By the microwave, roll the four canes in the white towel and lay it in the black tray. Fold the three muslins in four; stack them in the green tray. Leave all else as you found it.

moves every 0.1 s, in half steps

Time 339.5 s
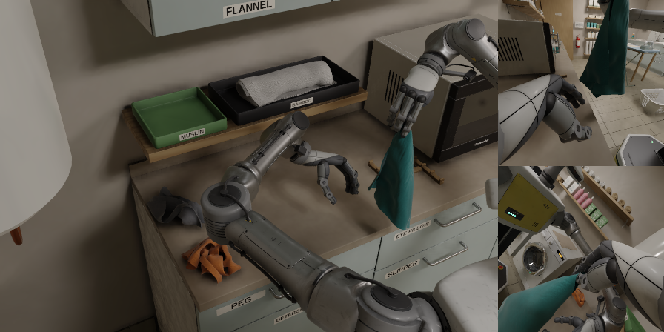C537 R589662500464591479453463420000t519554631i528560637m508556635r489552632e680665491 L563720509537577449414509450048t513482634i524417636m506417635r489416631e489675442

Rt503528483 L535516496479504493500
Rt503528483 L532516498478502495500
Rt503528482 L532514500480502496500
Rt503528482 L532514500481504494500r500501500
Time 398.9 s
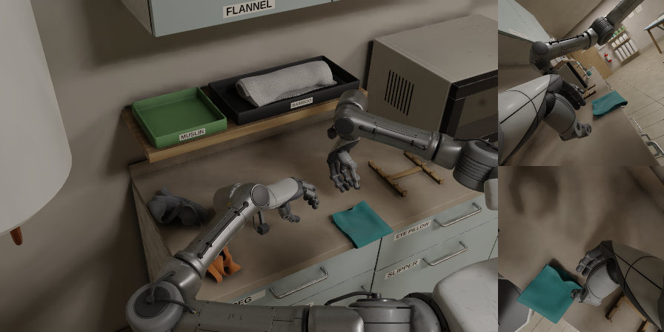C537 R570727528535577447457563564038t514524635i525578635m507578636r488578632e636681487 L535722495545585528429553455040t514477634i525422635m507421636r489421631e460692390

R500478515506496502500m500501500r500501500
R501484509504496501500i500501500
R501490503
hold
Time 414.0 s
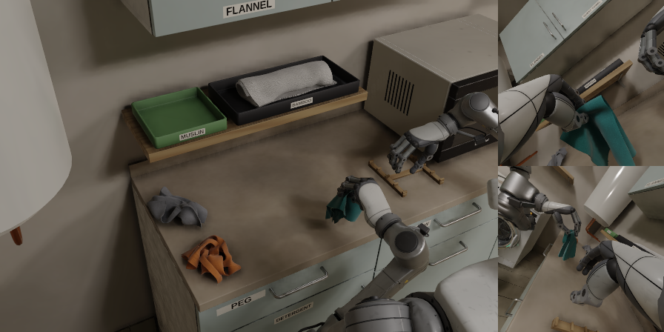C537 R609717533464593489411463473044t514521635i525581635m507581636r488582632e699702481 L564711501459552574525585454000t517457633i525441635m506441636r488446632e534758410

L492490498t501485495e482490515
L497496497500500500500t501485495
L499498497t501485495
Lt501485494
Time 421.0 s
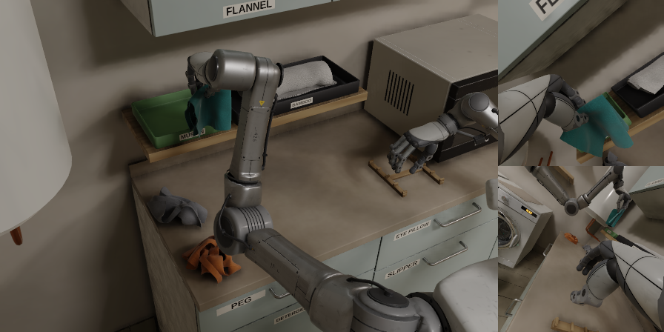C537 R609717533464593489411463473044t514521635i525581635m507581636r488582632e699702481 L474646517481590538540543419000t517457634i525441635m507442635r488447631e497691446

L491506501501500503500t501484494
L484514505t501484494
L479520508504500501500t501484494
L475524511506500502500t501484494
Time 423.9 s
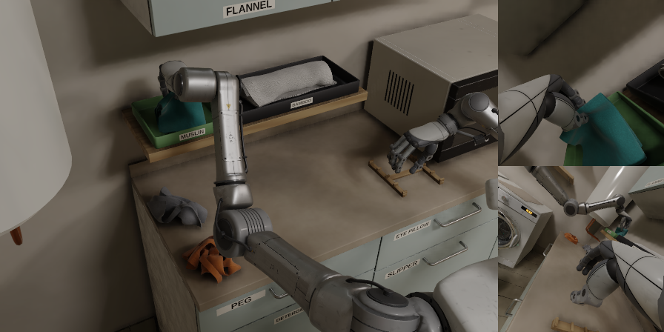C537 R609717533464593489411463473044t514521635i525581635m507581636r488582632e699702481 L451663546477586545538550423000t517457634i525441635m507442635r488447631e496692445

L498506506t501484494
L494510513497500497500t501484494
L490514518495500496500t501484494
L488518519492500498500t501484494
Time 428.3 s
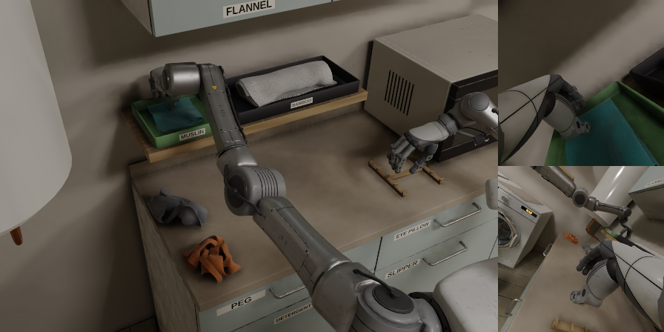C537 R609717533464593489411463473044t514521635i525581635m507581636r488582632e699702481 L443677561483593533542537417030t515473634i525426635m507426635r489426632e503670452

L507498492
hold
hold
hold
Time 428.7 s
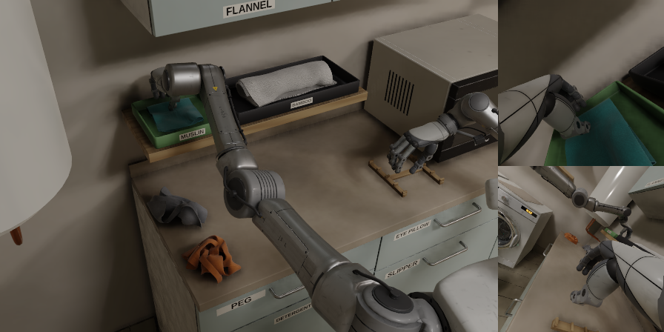C537 R609717533464593489411463473044t514521635i525581635m507581636r488582632e699702481 L443677561483593533542537417030t515473634i525426635m507426635r489426632e503671452

L502494494504500501500
L502490492505500504500
L502484492507500504500
L504478493509500505500
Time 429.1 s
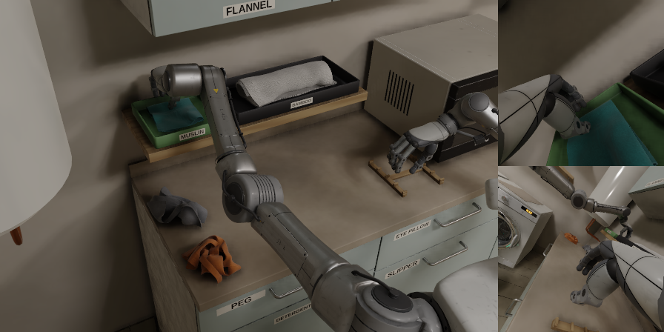C537 R609717533464593489411463473044t514521635i525581635m507581636r488582632e699702481 L443675560481591536541541418030t515473634i525426635m507426635r489426632e502674451

L505474491513500506500
L505472491513500506500
L505472491513500506500
L505470491513500506500
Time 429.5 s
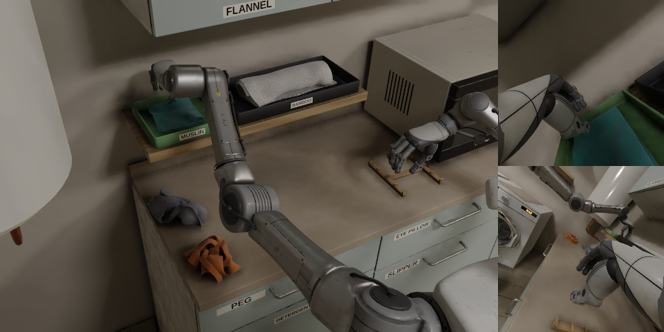C537 R609717533464593489411463473044t514521635i525581635m507581636r488582632e699702481 L444669560477587544539549422030t515473634i525426635m507426635r489426632e500680450

L505474491511500504500
L505478491508500502500
L507482485506502502500
L512482476t500501500i500499500m500499500r500499500
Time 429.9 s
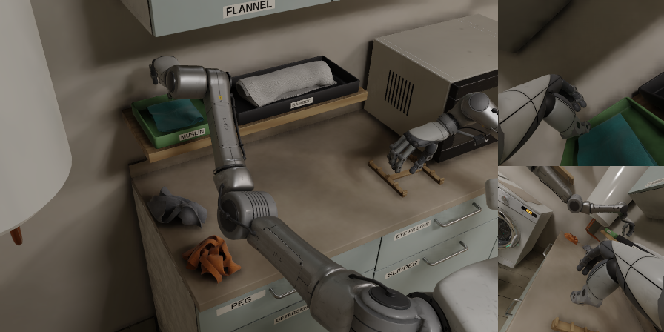C537 R609717533464593489411463473044t514521635i525581635m507581636r488582632e699702481 L445665558475584549538555425030t515473634i525426635m507426635r489426632e499684448

L518484464502500501500
L524486451r500499500
L529486442502500501500
L531486436t500501500i500499500m500499500r500499500
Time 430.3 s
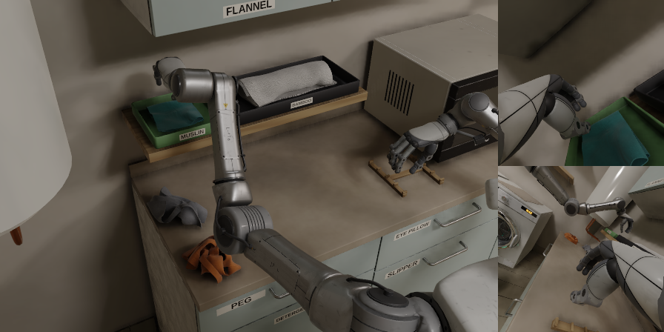C537 R609717533464593489411463473044t514521635i525581635m507581636r488582632e699702481 L449662550474582551537557426032t515473634i525425635m507425635r488425632e496692445

L531488434502500501500
L531488434
L532490441
L527492448t500501500i500499500m500499500r500499500e490520484
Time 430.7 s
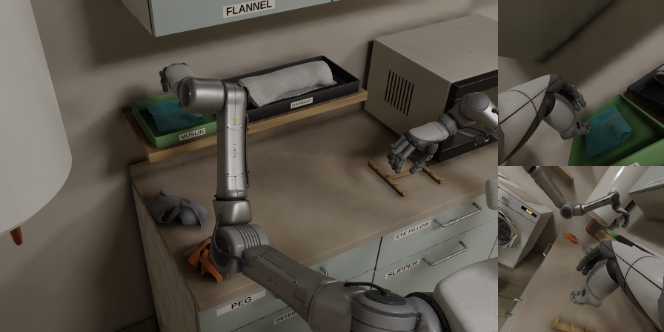C537 R609717532464593489411463473044t514521635i525581635m507581636r488582632e699702481 L455660538474581552537558427033t515474634i525425635m507424635r488424632e495701440

L521494461
L513494473
hold
L502498494
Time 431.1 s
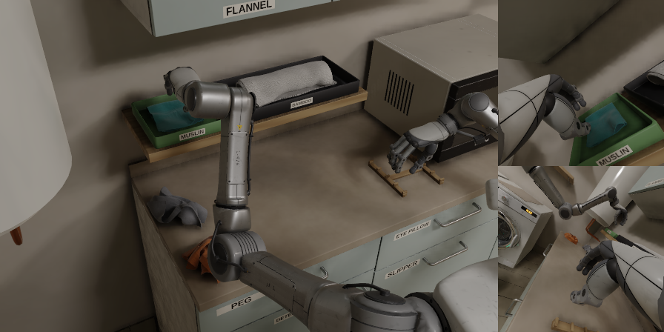C537 R609717532464593489411463473044t514521635i525581635m507581636r488582632e699702481 L459659531474582551537558427035t514475634i525424635m507424635r488423632e493703438

hold
hold
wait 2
L500496500
hold
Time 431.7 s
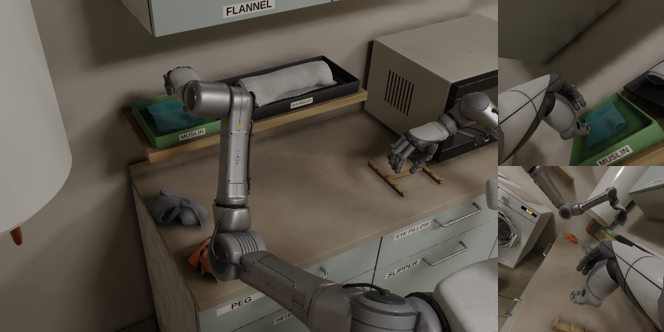C537 R609717532464593489411463473044t514521635i525581635m507581636r488582632e699702481 L458659531474582551537557427035t514475634i525424635m507424635r488423632e493703438

hold
L501498498
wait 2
L504500493
L507502485500498500500
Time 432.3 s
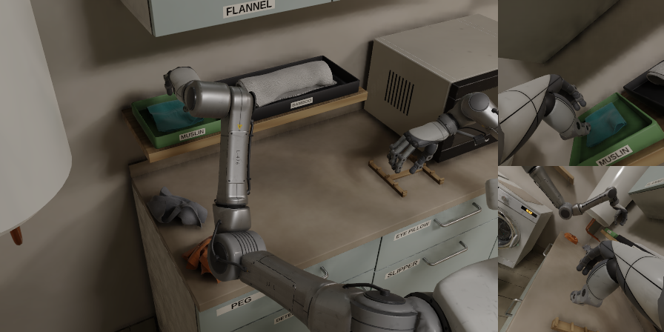C537 R609717533464593489411463473044t514521635i525581635m507581636r488582632e699702481 L459659531474582551537557427035t514475634i525424635m507424635r488423632e493703438

L512506476498496499500
L518508470499496497500
L522512463497494497500
L527516456497494497500
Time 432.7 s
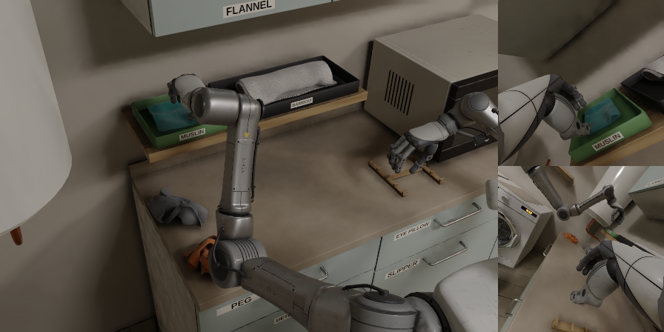C537 R609717533464593489411463473044t514521635i525581635m507581636r488582632e699702481 L462661526474583549540556428035t514475634i525424635m507423635r488423632e494707437

L528518452496492494500
L529520448496490494500
L529522448494490494500
L531524449494490492500
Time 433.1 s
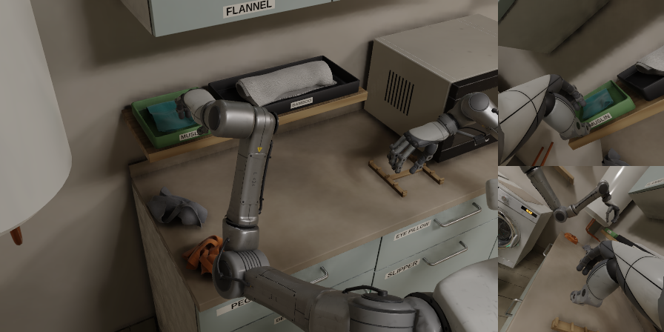C537 R609717532464593489411463473044t514521635i525581635m507581636r488582632e699702481 L468667514474585545548552429035t514475634i525424635m507423635r488423632e495713435

L530526451494488492500
L527526454494486492500
L524528459494486492500
L519526466494488492500
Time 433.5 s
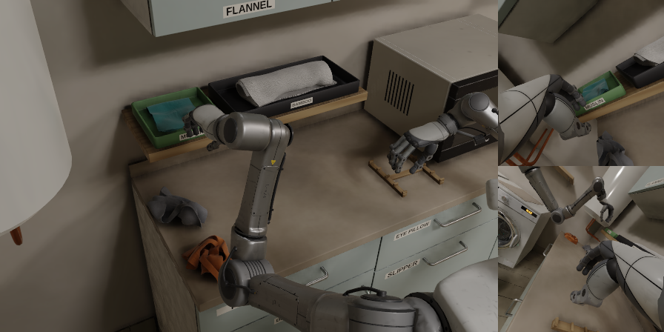C537 R609717533464593489411463473044t514521635i525581635m507581636r488582632e699702481 L474673505475588540557547433035t514475634i525424635m507423635r488423632e498719434

L514526475494488492500
L509526484494486492500
L505528491497484491500
L499530497497484491500m500501500
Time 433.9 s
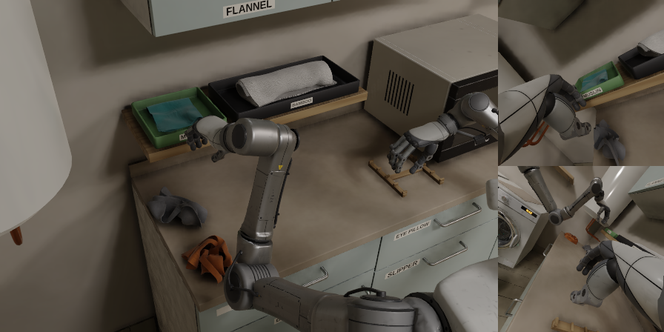C537 R609717533464593489411463473044t514521635i525581635m507581636r488582632e699702481 L475679503477590536567542438035t514475634i525424635m507423635r488423632e501722433

L496532499497482491500
L496536501497480491500
L496540501497476489500
L494544500498474487500
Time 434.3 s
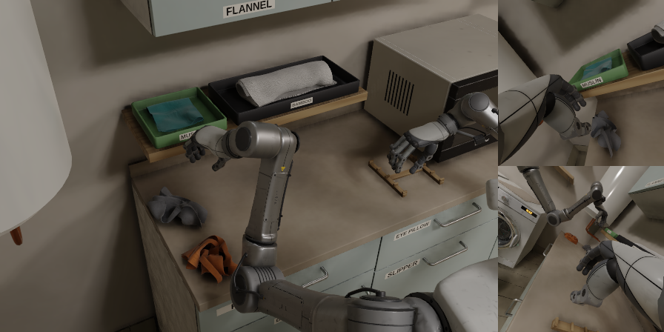C537 R609717533464593489411463473044t514521635i525581635m507581636r488582632e699702481 L474687503479593530578535449035t514475634i525424635m507424635r488423632e504725434

L491546501500472487500
L491548501500470487500t500499500i500501500r500501500
L491548501502470486500
L491550501502470486500
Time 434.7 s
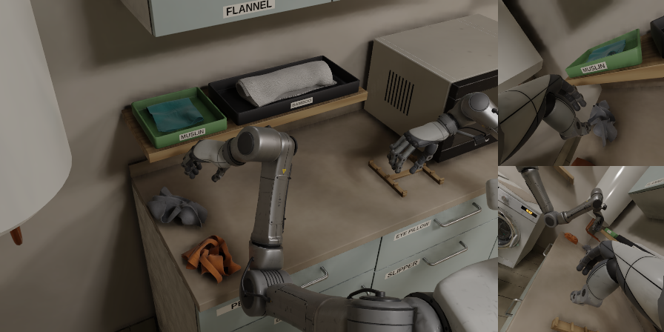C537 R609717533464593489411463473044t514521635i525581635m507581636r488582632e699702481 L472698503482595527591526467033t515474634i525424635m507424635r488424632e509729434

L489550501502468486500
L487550500504468487500
L487548500506468487500e543516510
L490548499506468489500e556514516
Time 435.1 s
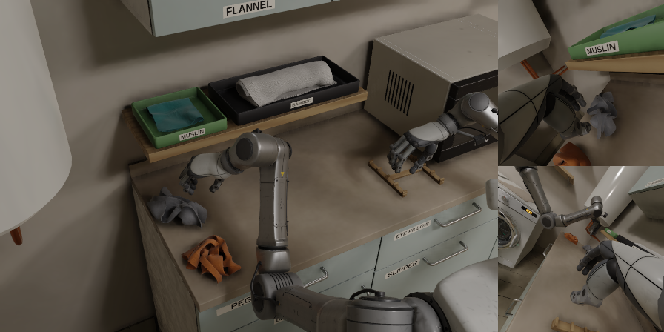C537 R609717532464593489411463473044t514521635i525581635m507581636r488582632e699702481 L470708504486595527598518490033t515474634i525425635m507424635r488424632e516732435

L492546499506470489500e556510516
L491544501506470489500e541508511
L491540501505472491500
L490538499507474492500
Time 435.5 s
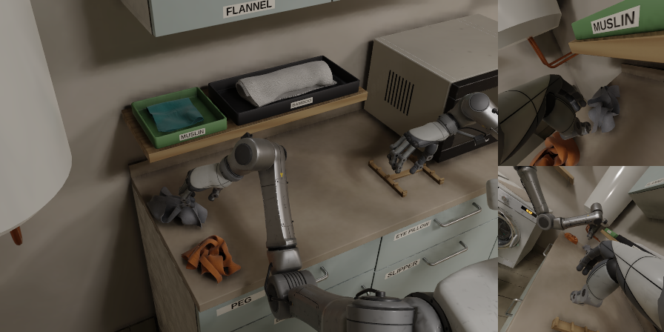C537 R609717533464593489411463473044t514521635i525581635m507581636r488582632e699702481 L468718504487595528599510511033t515474634i525425635m507424635r488424632e524734437

L490534499506478494500
L492530499506480494500
L494524498506482496500
L496518499503486497500t500499500r500501500
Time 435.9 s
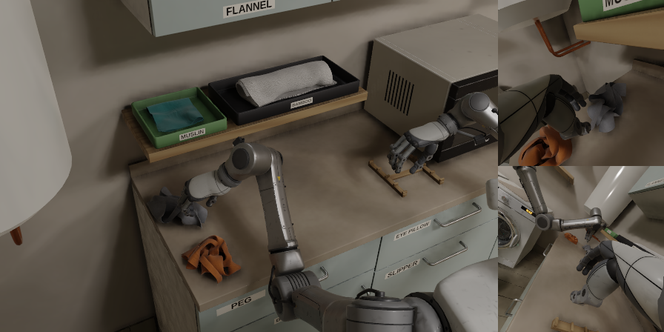C537 R609717533464593489411463473044t514521635i525581635m507581636r488582632e699702481 L466723505487595530597506524033t515474634i525425635m507424635r488424632e527735437

L498514499503490499500i500501500m500501500
L499508497503494499500
hold
L499498497
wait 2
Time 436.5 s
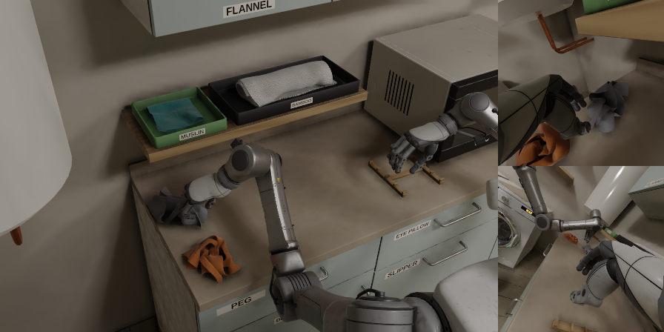C537 R609717533464593489411463473044t514521635i525581635m507581636r488582632e699702481 L466726505487594531596504529031t515473634i525425635m507425635r488425632e528736437

L501502498
L501508498501498498500
L498518499
L498524499503496499500
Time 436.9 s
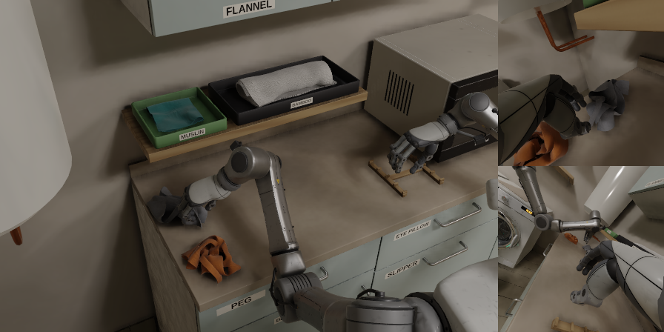C537 R609717533464593489411463473044t514521635i525581635m507581636r488582632e699702481 L466728505487594531595503530031t515473634i525426635m507425635r488425632e528736437

L498530499503496499500
L498534499503496499500
L498536499501496498500
L497536501501496498500
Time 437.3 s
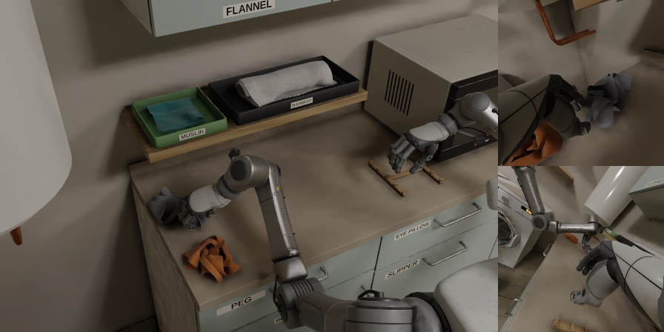C537 R609717533464593489411463473044t514521635i525581635m507581636r488582632e699702481 L466735505487594531595502532031t515473634i525426635m507425635r488425632e530739435

L499532502503496499500
L500528500503496499500t500499500r500501500
L501520498i500501500m500501500
L499514497500498500500
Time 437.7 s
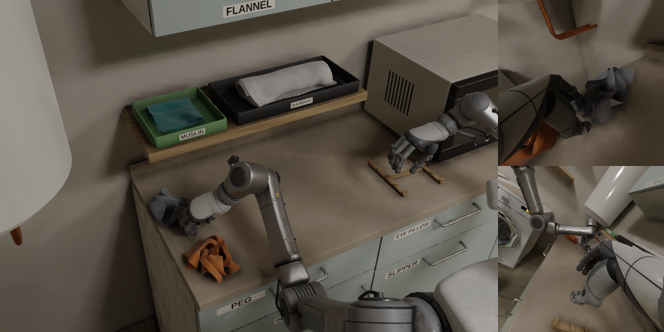C537 R609717533464593489411463473044t514521635i525581635m507581636r488582632e699702481 L465741506487594532594501535030t515472634i525426635m507426635r489426632e531741433

hold
hold
hold
Lt500499500r500503500
Lt500494499i500503500m500502500r500506500
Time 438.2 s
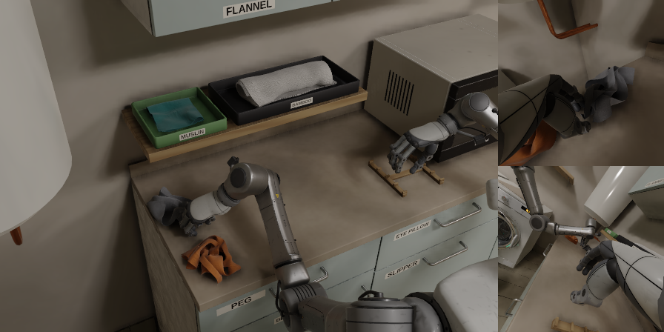C537 R609717533464593489411463473044t514521635i525581635m507581636r488582632e699702481 L465742506487594532594501535030t515472634i525426635m507426635r489426632e531741433

Lt500499500i500501500r500502500
Lt500496499i500502499r500502500
Lt500492498i499505499m500503499r500503500
Lt500499500i500503500m500503500r500501500
Lt500498500i500501500m500501500r500503500
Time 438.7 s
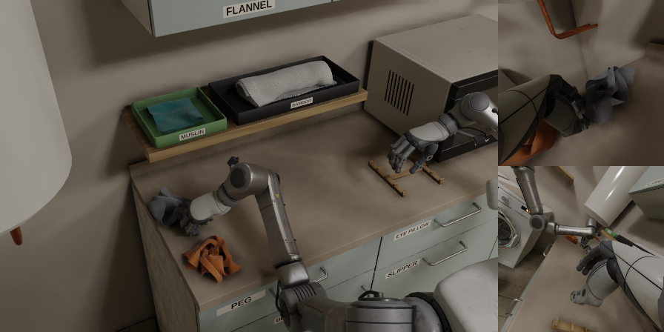C537 R609717533464593489411463473044t514521635i525581635m507581636r488582632e699702481 L465742506487594532594501535018t516465633i524431635m507430635r489432632e531741433

Lt500492498i500504499m500503499r500502500
Lt499503501i500499500m499500500r500499500
Lt500497500i500502500m500502500r500502500
Lt500492498i499506499m500504500r500503500
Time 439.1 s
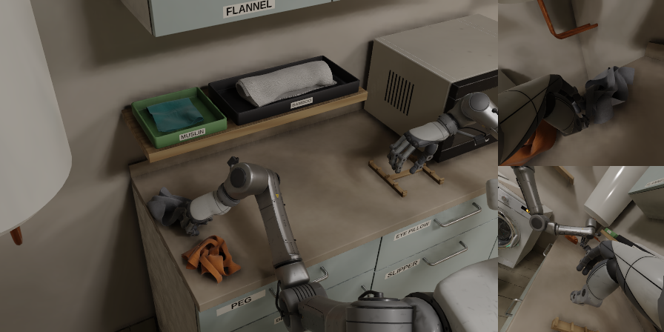C537 R609717533464593489411463473044t514521635i525581635m507581636r488582632e699702481 L465742506487594532594501535015t516464633i525432634m506431635r489432632e531741433

Lt501483494i499510497m500506498
Lt501485494i499509497m500506498r500503500
Lt500492497i500505499r500503500
Lt499493498
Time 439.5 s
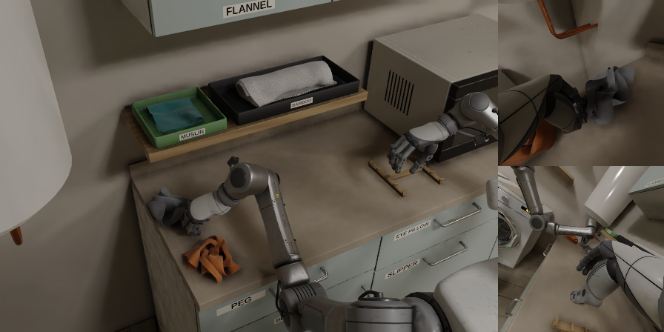C537 R609717533464593489411463473044t514521635i525581635m507581636r488582632e699702481 L465742506487594532594501535000t518454630i524438633m506438633r489437632e531741433

Lt499493498i499506499m500501500
Lt500492497i499507498m500502500r500502500
Lt500492497r500502500
Lt500491497i499508497m500502500
Lt500491497m500502500r500502500
Lt500491497i499509497
Lt500491497m500502500r500502500
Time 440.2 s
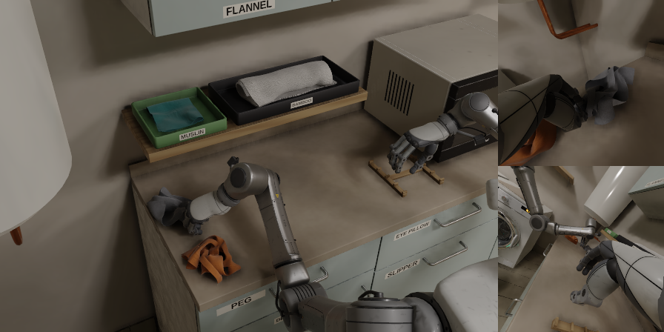C537 R609717533464593489411463473044t514521635i525581635m507581636r488582632e699702481 L465742506487594532594501535000t518452631i525438635m506442633r489442632e531741433

Lt500491496i499510497
Lt500491496
Lt500490497m500501500r500501500
Lt500490496i498510496
Lt500490496
Lt500490496i498512496m500502499r500501500
Lt500490496
L501496498t500490496
L502494501500502500500t500489496r500501500
L502488501500504500500t500489496m500502500
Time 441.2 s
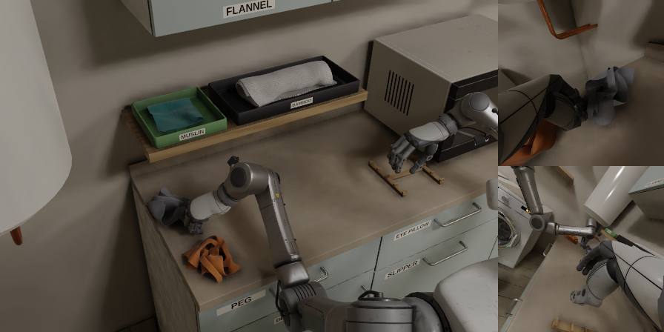C537 R609717533464593489411463473044t514521635i525581635m507581636r488582632e699702481 L465742506487594532594501535000t518452632i525439635m507443633r489444632e531741433

L504482501497506501500t500489496
L506476502496508501500t500489496
L507470504493510502500t500488495i497512495m500502499r500501500
L509466505493512502500t501488495
